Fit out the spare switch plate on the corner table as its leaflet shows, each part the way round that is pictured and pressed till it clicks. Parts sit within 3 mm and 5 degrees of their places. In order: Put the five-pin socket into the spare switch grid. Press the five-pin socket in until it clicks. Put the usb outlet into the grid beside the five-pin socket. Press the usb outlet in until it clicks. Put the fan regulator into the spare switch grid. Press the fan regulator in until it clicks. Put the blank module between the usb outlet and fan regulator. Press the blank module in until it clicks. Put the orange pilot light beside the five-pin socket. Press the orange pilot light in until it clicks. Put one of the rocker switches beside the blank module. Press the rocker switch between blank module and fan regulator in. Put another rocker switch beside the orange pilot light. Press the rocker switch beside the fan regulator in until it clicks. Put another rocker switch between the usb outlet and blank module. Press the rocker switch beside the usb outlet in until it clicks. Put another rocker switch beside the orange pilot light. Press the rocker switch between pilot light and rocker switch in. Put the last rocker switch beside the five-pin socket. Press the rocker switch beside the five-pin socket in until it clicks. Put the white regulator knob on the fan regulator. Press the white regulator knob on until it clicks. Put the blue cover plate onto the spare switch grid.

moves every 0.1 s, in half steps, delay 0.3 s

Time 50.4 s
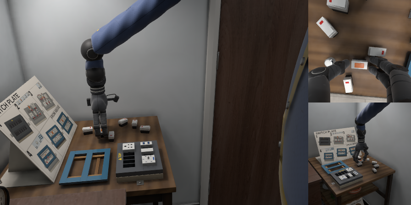C522 R440635506500600500514500401053t500461677i515537678m485537678e530485499

Rt500505500i500494500m500495500
R502498499500502500500t500505500
Rt500501500i500499500m500499500
Rt500504499i500497499m500497500
Rt500502500i500499500
Rt500502500i500497500m500499500
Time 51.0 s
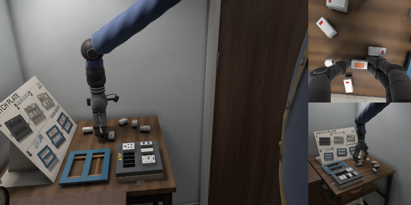C522 R440635506500600500512500401044t500465677i515532678m485533678e530486499

R501492497t500505499i500495499m500497499
R500470496t500507498i500494498m500496499
R503446490500494500500
R517432467500476500500t500507499i500494499m500495499
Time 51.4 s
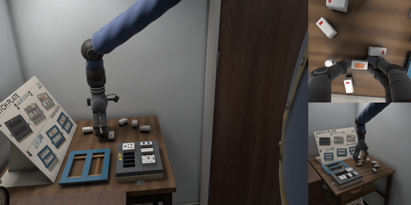C522 R440635506500600500512500401042t500467677i515531678m485531678e530486499

R534432439500456500500
R545448418500442500500
R552466407499434498500t500506498e532482516
R558482400499428498500t500504499i500496499m500497500
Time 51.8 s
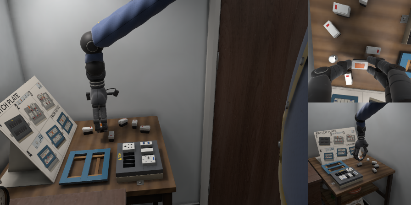C522 R441626503500600500519500402040t500468676i515530678m485531678e533480501

R559488402499428498500t500503499i500497499m500498500
R560490401497428499500e523510508
R559490402497428499500t500503499e526514511
R562496401499428498500e513510506
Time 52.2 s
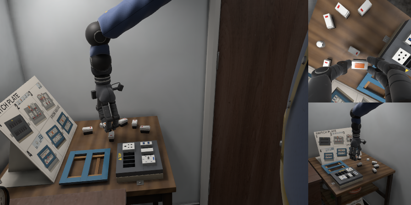C522 R450618488499600501555501417039t500468676i515530678m485531678e541473505

R559498402499430498500t500504499i500496499m500497499e508522503
R554508408499434498500t500506499i500495499m500496499
R547512422497442499500
R537512441497454499500t500507498i500494499m500495499
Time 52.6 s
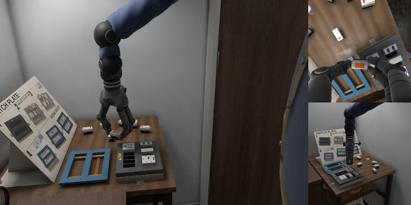C522 R462617468499600500590501456040t500468676i515530678m485531678e545472507

R527510459499468498500t500506498m500496499
R513504478500486500500t500505499i500496499
R505500490498496501500t500504499m500497499
hold
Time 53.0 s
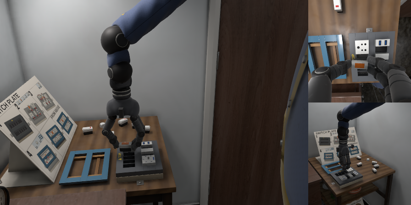C522 R473619449499600499600501504040t500468676i515530678m485531678e545476507

hold
R500500500502500499500
R501506502t500506499i500495499
R502512499502502499500m500496500
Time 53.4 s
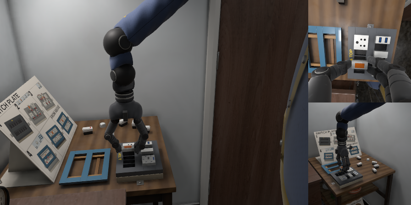C522 R475620446499600499599501510040t500468676i515530678m485531678e545477507

R501516497
R501514497t500505499
R501512497t500504499i500496499m500497499
R501510497t500503499i500497499m500498499
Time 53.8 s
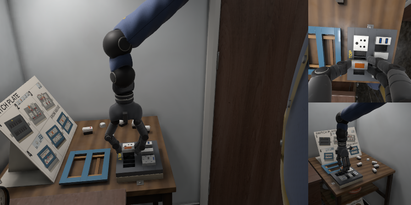C522 R475622447500600499600500510040t500468677i515530678m485531678e544478506

R501510497t500502499m500499499
Ri500498500
R501500497t500503500i500497500m500498500
Rt500506499i500495499m500496499
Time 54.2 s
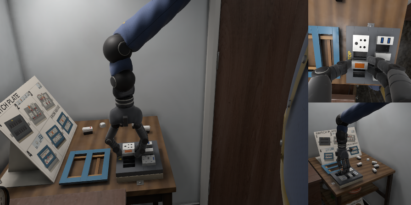C522 R475625447500600500600500509040t500468677i515530678m485531678e544480506

Rt500507498i500494498m500495499
Rt500505499i500496499m500496499
Rt500501500i500499500m500499500
Rt500499500i500501500m500501500
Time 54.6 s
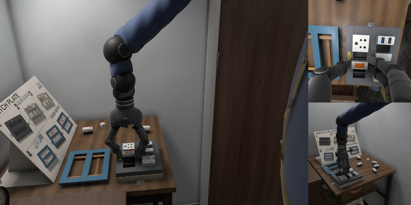C522 R475626447500600500600500509039t500468676i515530678m485531678e543480506

Rt500497500i500503500m500503500
R501498497t500497500i500503500m500504500
hold
R501494497i500503500m500501500
R501488497
R501482497
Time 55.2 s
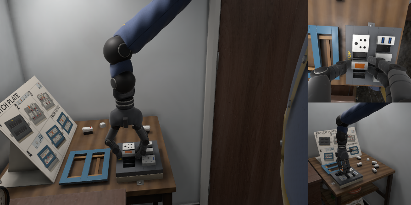C522 R475626447500600500600500509045t500465677i515532678m485533678e543480506

R501472497
R506466498500498496500
R519468499502498489500
R532478500504500481500
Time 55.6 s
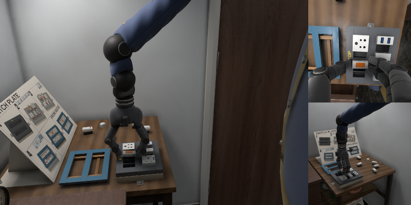C522 R475624447500600500600500510047t500465677i515535678m485534678e544479506

R537486501505500479500
R534494500503500480500
R521502498501500487500e479498491
R508510499e484500493
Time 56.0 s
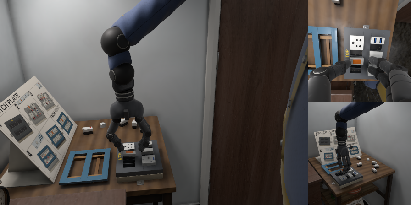C522 R479619447506600501599494510048t500465677i515535678m485534678e543476506

R502514499e490506495
R502520499t500499500e496514500
R504524499e496520500
R504522499t500498501e493518498
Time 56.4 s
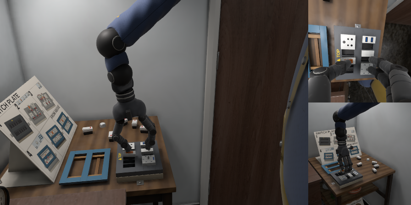C522 R484619448515599502598485510047t500465676i515535678m485534678e539475504

R506524500t500497502e490520497
R506522500t500497502e492518497
R508520499e492520497
Rt500495503e487516494
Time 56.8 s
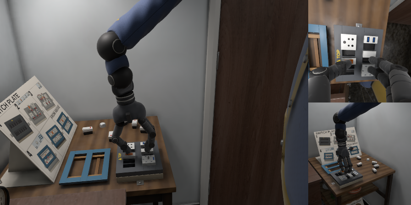C522 R483622447514599502598486510047t500465675i515535678m485534678e538476504

Rt500494503
hold
R508514499t500490503i500502500m500503500
R508494499t500489503
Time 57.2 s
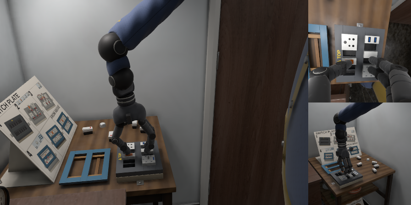C522 R483622447513599501599487510045t500467675i515535678m485534678e539477504

R505470502502504493500t500488503
R486446520505522496500
R469438542507544502500t500501499
R455460560508560505500t500505498
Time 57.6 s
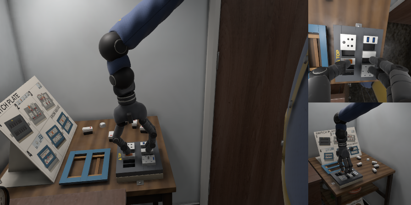C522 R484621448514599501599486510054t500460678i515536678m485537678e540476504

R450490571509568507500t500505499e518506508
R447510574507572508500t500503499e510514505
R445514575507572508500
R446518577508574510500
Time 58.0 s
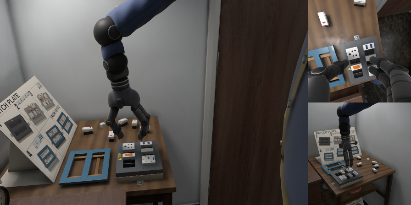C522 R476612458512599501596488476055t500459677i515537678m485537678e544472506

R447520574508572510500
R447520574506572510500
R447520574504572509500e497534499
R451520568504568509500e492530497
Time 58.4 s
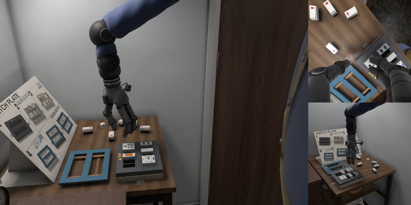C522 R465616474508600500571495430053t500461676i515537678m485537678e545476507

R457516560504560509500
R466510545503546507500
R479506530502530506500
R491502514501514504500
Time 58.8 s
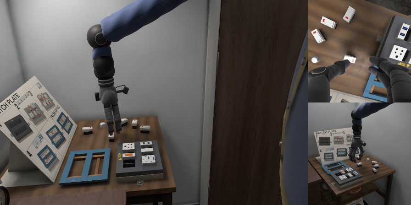C522 R454621490503600500528499404053t500461676i515537678m485537678e545482506

hold
hold
hold
hold
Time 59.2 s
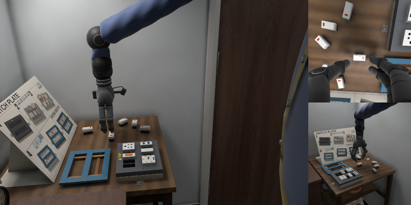C522 R450623496501600500510500400053t500461676i515537678m485537678e544485506

R506510498
R508524499
R509534501
R506534500
R504532499
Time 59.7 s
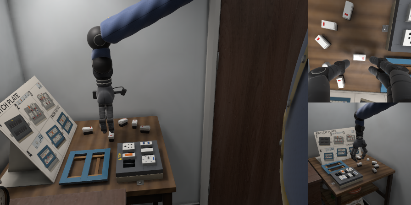C522 R450624496500600500510500400053t500461676i515537678m485537678e545486506

R501524497
R500516496
R502508495
R501502497
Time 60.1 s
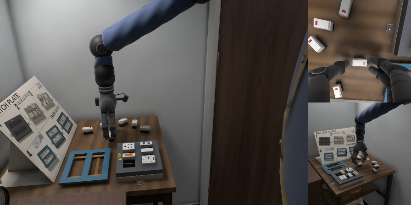C522 R451631496500600500510500401053t500461676i515537678m485537678e544490506

hold
hold
hold
Rt500505500i500495500m500496500
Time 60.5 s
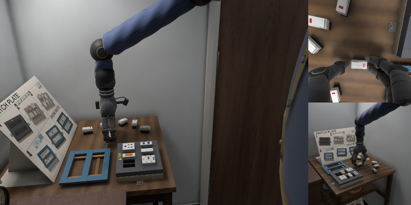C522 R451634496500600500510500401053t500461676i515537678m485537678e544492505

R502496499
Rt500505500i500495500m500496500
Rt500504500i500497500m500496500
Rm500499500
Rt500505499i500495499m500496500
Rt500506498i500494498m500495499
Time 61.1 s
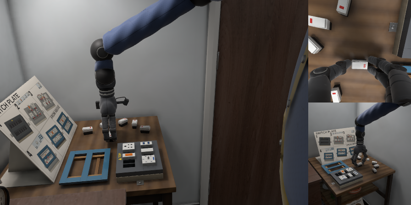C522 R451634496500600500510500401045t500466676i515532678m485534678e544492505

R501492497
R500472496t500506499m500495499e498486501
R503448492500504500500i500495499e508474505
R523432472500522500500e527474513
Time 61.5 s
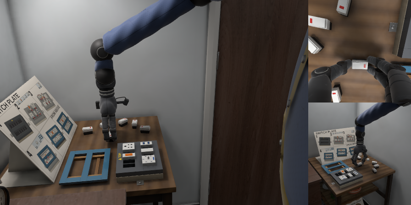C522 R451634496500600500510500401040t500468676i515530678m485531678e544492505

R544434448500544500500e546484519
R559450432500562500500e555494519
R565464425500570500500e551504516
R566478423497572499500e541510512
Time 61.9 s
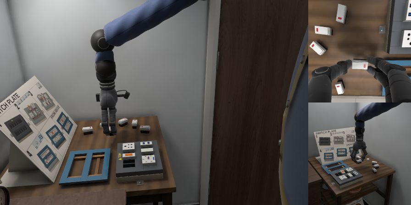C522 R453626494500600500504500400040t500468676i515530678m485531678e547487507

R568486420497574499500e543514511
R569490419497572499500e538516509
R568490420497572499500e535518508
R568494422497572499500e533520507
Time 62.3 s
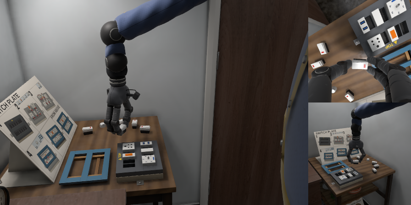C522 R465617479499600501457500410039t500468676i515530678m485531678e558486511

R566500423497570499500e528516506
R562506427498566501500
R556514435497560499500
R541518452497544499500
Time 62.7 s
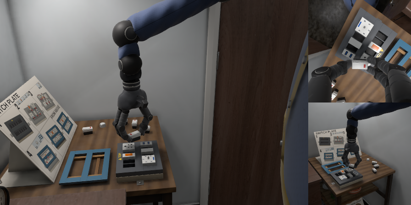C522 R481616461499600500414499449039t500468676i515530678m485531678e566489513

R527516466499530498500
R514506482500516500500
R507500491
hold
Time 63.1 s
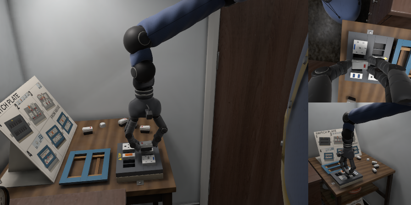C522 R491619450499600499401499485039t500468676i515530678m485531678e569494513

R501498497499498498500
hold
R499498498500500500500
hold
